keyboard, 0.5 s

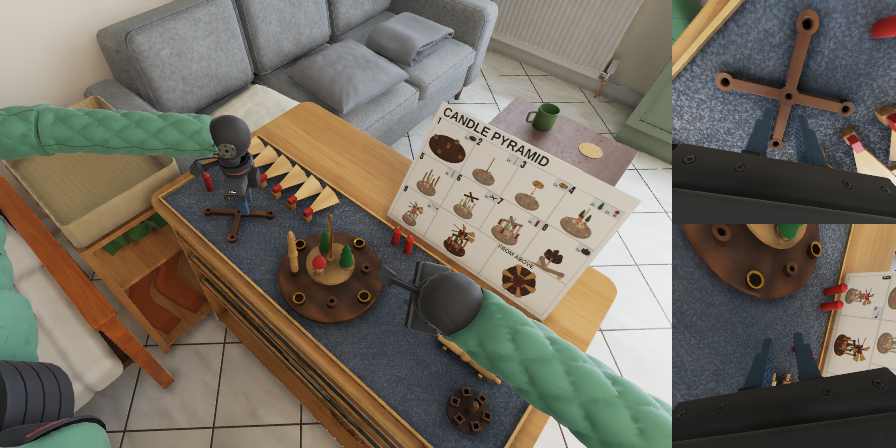R 155 687 370, -6 85 53, 20 -51 84, 24. L -206 758 645, 0 100 0, 6 0 100, 27. Camera 1566, 1 79 61, 100 -2 0

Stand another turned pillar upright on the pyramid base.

R> d86 f20 s15 k6 e13 j31
